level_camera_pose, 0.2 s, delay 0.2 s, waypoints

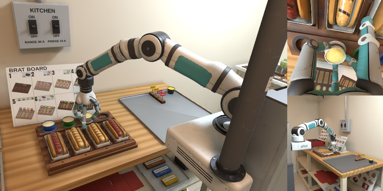R -246 635 992, 0 100 0, -97 0 23, 54, tips 0 -34 147, 97 -32 142, 21 29 147, -20 29 146, -93 -30 143. Base. Camera 688, 4 44 90, 100 -9 0
R439659498500600500403500523054t500500500i500500500m500500500r500500500l500500500 B500500500

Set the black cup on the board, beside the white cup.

R439659498500600500403500522065t500494500i510496492m503504500r496505500l487495491
